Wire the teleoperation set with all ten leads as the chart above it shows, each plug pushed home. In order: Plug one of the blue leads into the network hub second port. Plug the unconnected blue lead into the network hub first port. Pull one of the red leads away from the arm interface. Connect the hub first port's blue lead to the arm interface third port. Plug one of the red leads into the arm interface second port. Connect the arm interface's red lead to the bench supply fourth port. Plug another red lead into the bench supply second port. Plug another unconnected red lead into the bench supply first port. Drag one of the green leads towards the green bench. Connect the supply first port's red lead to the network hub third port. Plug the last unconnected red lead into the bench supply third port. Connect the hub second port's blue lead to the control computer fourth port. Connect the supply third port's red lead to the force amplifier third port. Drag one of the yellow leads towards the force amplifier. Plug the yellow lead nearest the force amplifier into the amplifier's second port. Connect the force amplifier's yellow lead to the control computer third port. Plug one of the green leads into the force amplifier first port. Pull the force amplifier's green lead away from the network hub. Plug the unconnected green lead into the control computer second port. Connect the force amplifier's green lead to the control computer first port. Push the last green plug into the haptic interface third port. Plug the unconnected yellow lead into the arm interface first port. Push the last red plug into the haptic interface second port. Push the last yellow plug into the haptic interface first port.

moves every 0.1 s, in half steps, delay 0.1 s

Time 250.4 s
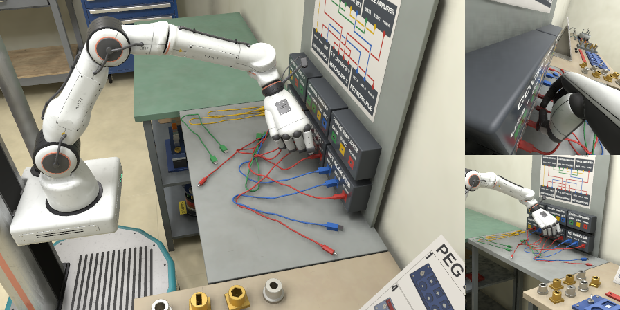C538 R549680484537593506517500401000t522555654i526579657m509564588r485561579l469560572e420594485

R513506505503504488500
R515504504502504490500
R517504504
R519504505
R519504505
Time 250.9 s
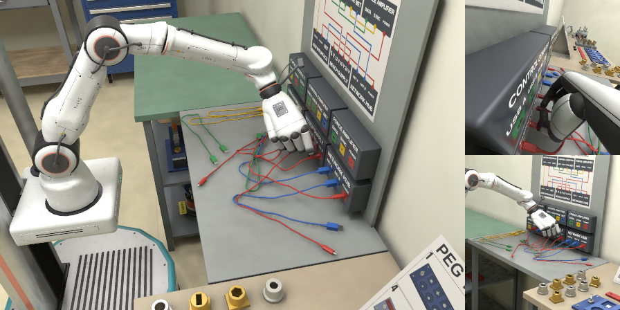C538 R550680485544590506514500401000t520555654i526580657m509564588r485561579l469560572e419593485

hold
hold
R512506502501500493500
R510510502503500486500
R511510504503498486500
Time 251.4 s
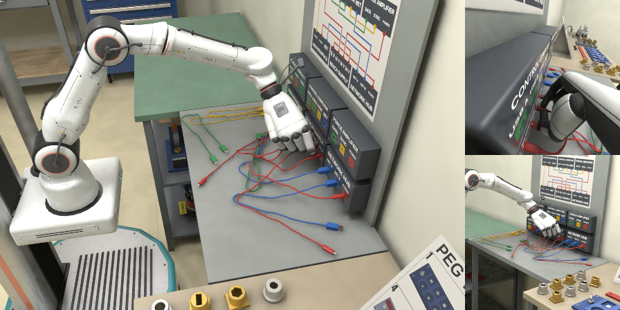C538 R551680485547588507513500401000t520555654i526580657m509564588r485561579l469560572e419593485

R512510503502498490500
hold
R515510504499500498500
hold
hold
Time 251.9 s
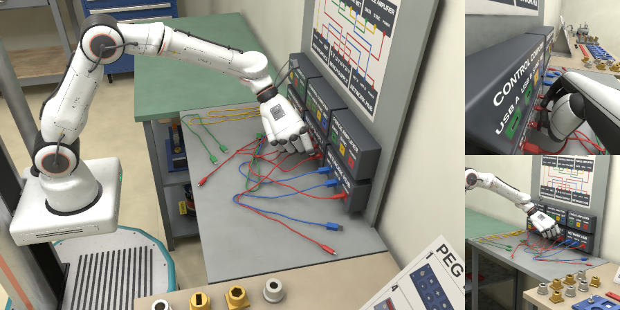C538 R551680485552585508513501401000t520555654i526580657m509564588r485561579l469560572e417592484

R515510504499498494500
R515512504502498490500
R515512504502500490500
R515512504501500491500
hold
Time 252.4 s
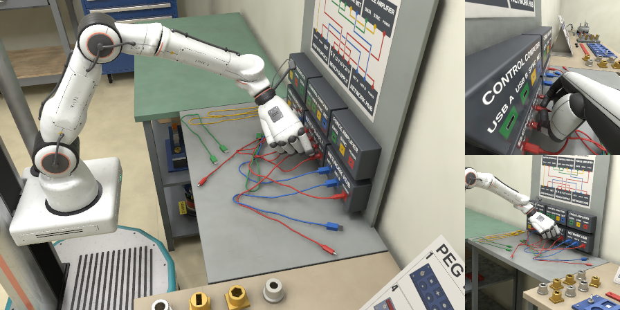C538 R551680485556582509513501401000t519555654i526580657m509564588r485561579l469560572e416591484

hold
hold
Rt504512494i502487493
R515512504t501500500i500499500
Rt500499500i500501500
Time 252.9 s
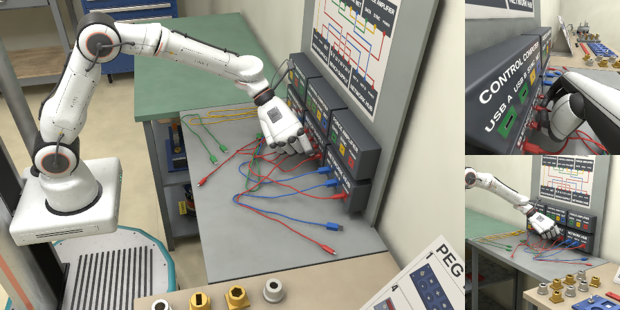C538 R551680485557582509513501401000t519555654i526580657m509564588r485561579l469560572e415591484

Rt501498500i500502500
Rt501497501i500502500
Rt501496501i499503500
Rt503492502i499506500m500498506r500498505l501498505
Rt506490502i499506500m500497510l500498504
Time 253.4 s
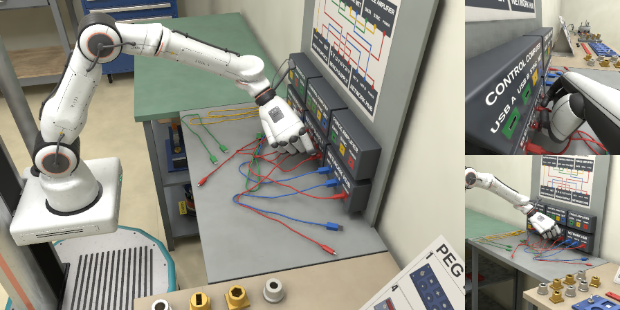C538 R553680485558581509514501401000t518554652i526582656m509564589r485561579l469560572e416591484

Rt507489503i499506501m500499512r500497510l501497508
Rt506491503i499506501m500501506r500499506l500499505
Rt503493503i499506502m500502505r500500505l500501504
R500514500t503493504m500500503r500500503l501500502
R500514500t502493504m500500503r500500503l501500502
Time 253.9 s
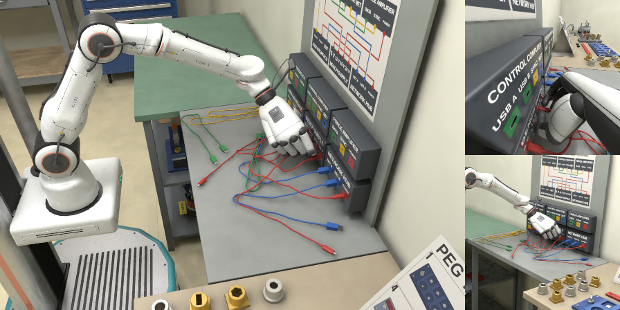C538 R553680485558581509514501401004t526548653i526585655m509563601r486559590l468557581e416591484

R500514500t501493504i498505503m500500503
R497512499t500493504m500500503r500499502l500500502
R493508499t500493504
R481502497t499494504i499504502r500499502l501499501
R465490493t498496503l501499501
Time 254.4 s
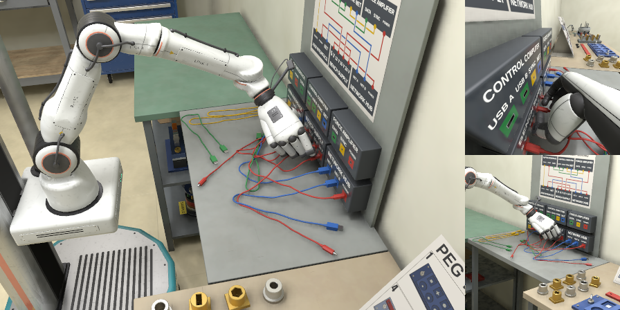C538 R552679485558581509514501401009t528544656i525588657m509562606r486557593l469557583e415590484

R455480491t497498501i500500501
R455472491t497501500i500497499
R464478492t499505497i501496498
R482490495t500506497
hold
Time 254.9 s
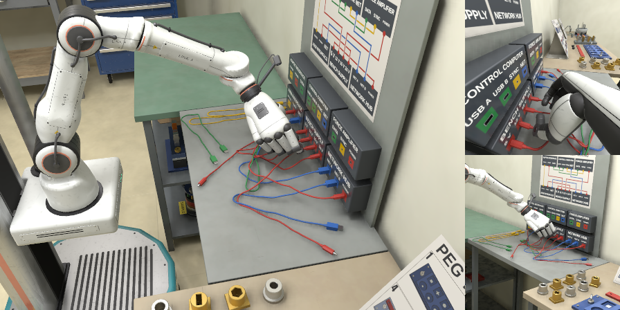C538 R542675483558581509514501401009t524544656i525587657m509562606r486557594l470556584e405585482

hold
R496496517498498512500t500502500i500498500
R495496535496494521500t500499499i500498499r500500499
R496496541496492526500t500506497i501492497m500500497r500500497l500500498
R496500537496494526500t500499500i500499500m499500500r500500499l501500500
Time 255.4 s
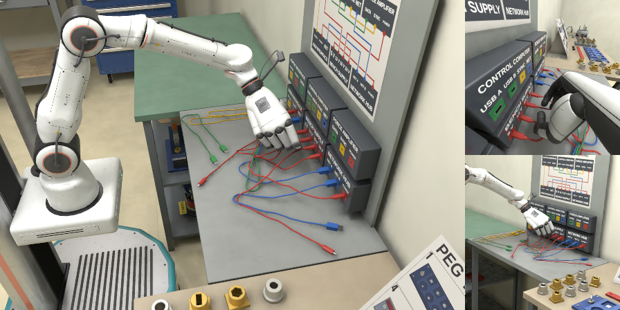C538 R541675488549587508516500401004t525547654i525585656m509562606r486557594l470556584e407586483

R501506528496496517500t501506498i501495498m500500498r500500498l501500499
R508518518499496509500t500499502i500503502m500500502r500500502l500500502
R513524510i499502501
R514524503
R507516501
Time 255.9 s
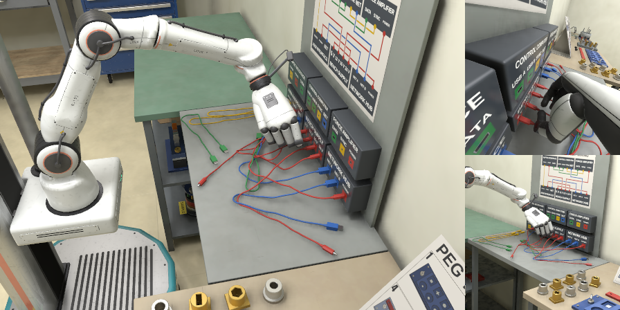C538 R542679494538592508519500402001t525550655i526584656m509562605r486557594l469556585e414590486

hold
hold
hold
Rt500503500i500497500
Rt500505500i500495500
Rt500505500
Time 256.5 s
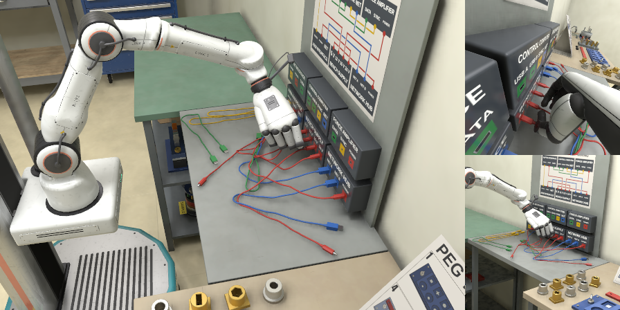C538 R543681494538592508520501402000t524551655i525583657m509562606r486557594l469556585e415591487

Rt501504500i501495500
Rt501504500i501495500
Rt500504500i500495500
Rt500504499i500500499
Rt500504499
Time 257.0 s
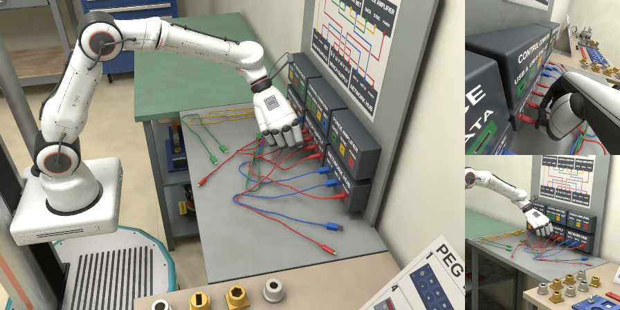C538 R543681494538592508520501402000t525556655i526577657m509562605r486557594l469556585e415591487

Rt500505499
hold
Rt500503498i500496498m500500499r500500499l501500499
Rm500500497r500500497l501500498
Rm500500496r500500496l501500496
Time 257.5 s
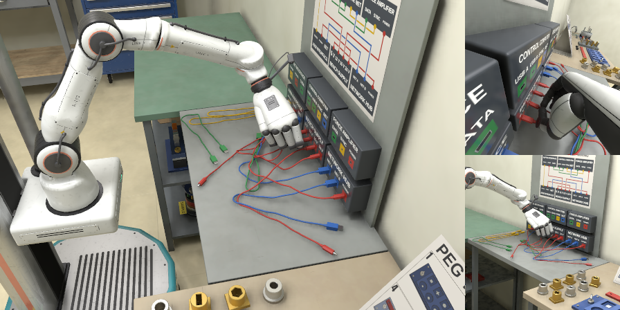C538 R543681494538592508520501402000t524559655i526579656m509562605r486557594l470556584e415591487

Rm500500496r500500496
Rm500500496r500501497l500501497
R499498498r500501498
R502498499
R504498500
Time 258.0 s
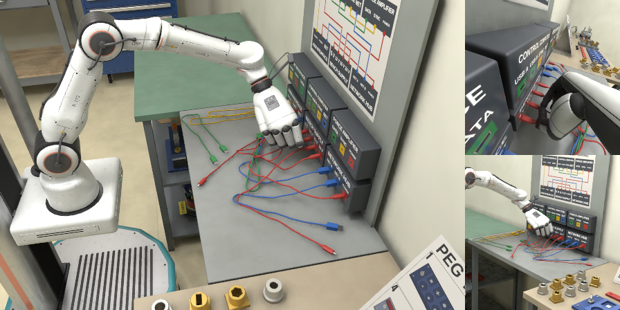C538 R543681494538592508520501402000t524558655i526578656m509562599r486558589l470557580e415591487

R506498499
R509498501t501504498i501496498
R509498501i501495498r500501499
R510498502t502505498
R510498502t503506497i501494497m500500499
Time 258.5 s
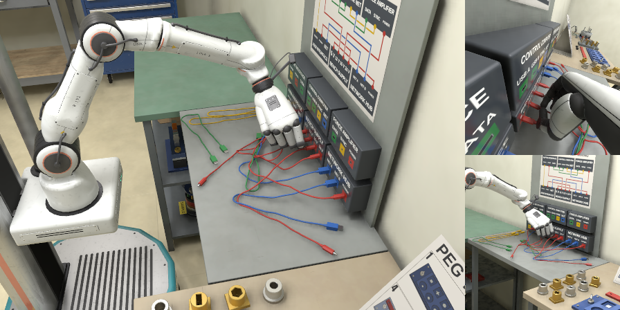C538 R543681494538592508519501402000t523558654i526578656m509562599r486558588l470557580e416592487

Ri501493497l501500499
Rt503507497
Ri502492496r500500499
Rm500500499
Rt503503497i501496497m499500501r500500501l500500501
Rt502495499i500502499m499500503r499500503l500500502
Rt502490501i499507500m499500507r500498505l500500504
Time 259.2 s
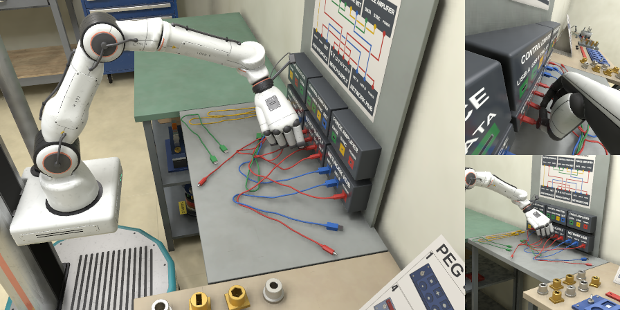C538 R544681494538592508519501402000t523558654i526578656m509562598r486558587l470557579e416592487

Rt502489502i499508501m500499505r500498504l500500502
Rt501491502i499508502m500500503r500500503l500500502
Rt501493501i499507502m500500502r500501502l500499502
Ri499506502
Rm500500501
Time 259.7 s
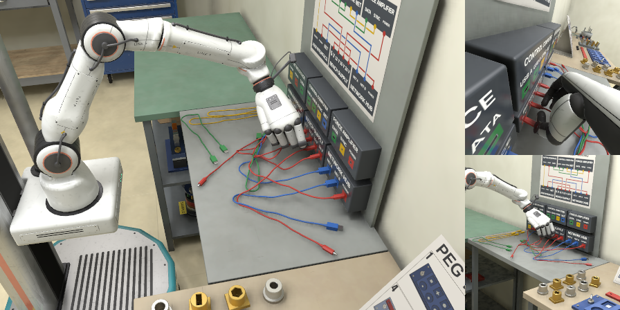C538 R545680494539592508520501402005t525547655i525586656m509562605r486557593l469556583e416592487

R497502499t500498501i499502501
Ri499501501
R495502498t499499501
Rt499500500i499500500
R490498498i500498499
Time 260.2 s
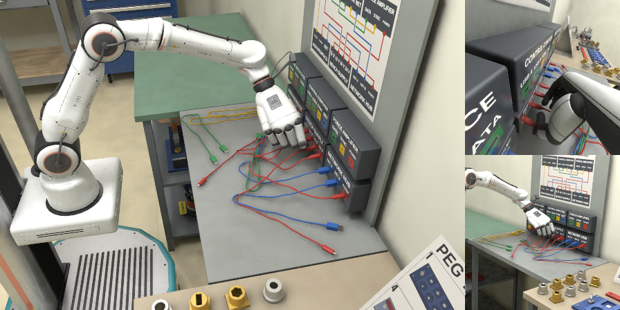C538 R544680494538592508520501402009t525545655i525588657m509562606r486557594l469556584e416592487

R486494497t499501500
R483484496t499502500
R483478496t500502500
R481476495i500499500
R478478494
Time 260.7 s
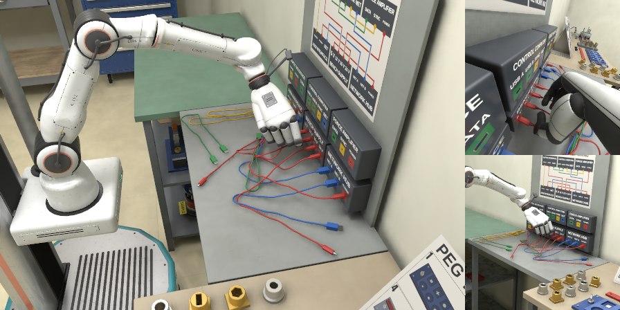C538 R541677494538592508520501402006t524547655i525587657m509562606r486557594l469556584e413590486

R485484496
Ri500499500
hold
hold
R477486482t500497500i500503500
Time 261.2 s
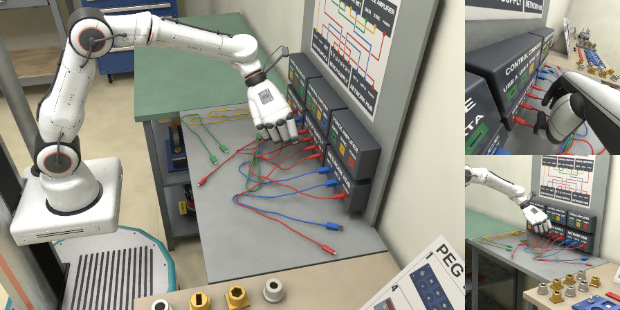C538 R538675493538592508520501402005t524547655i525587657m509561606r486557594l469556584e410588485

R460476463t500496500i500504500
R474480435498500496500t500496500
R500496413498498496500
R513504403498496496500
R513500403
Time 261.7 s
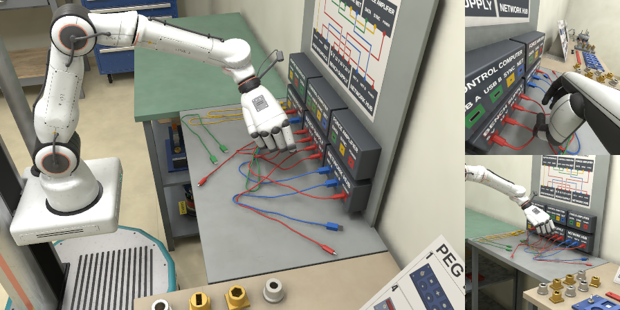C538 R535672477540591508521499402011t524543655i525590657m509562606r486557594l469556584e403584480

R513498403496498495500
R512498401496498495500
R512498401498498494500
R513498403498498494500
R513498403496500495500
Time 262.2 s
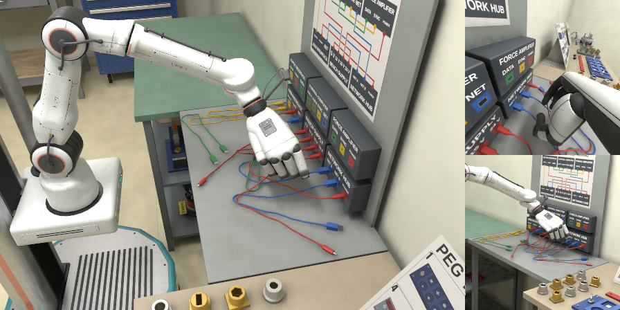C538 R540672451543590508524497403012t524543655i525591657m509562606r486557594l469556584e402583473

R515498402495500493500
R515502402497498493500
R511512410498498494500
R507536440
R502554475
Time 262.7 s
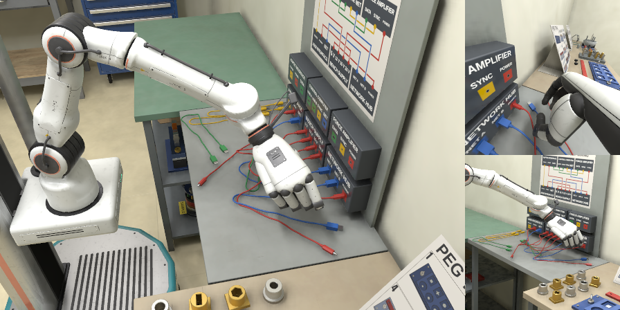C538 R544675426546588508526495404012t524543655i525591657m509562606r486557594l469556584e405585466

R499542494
R500512500
hold
hold
R504504498503490501500t500498500i499501500
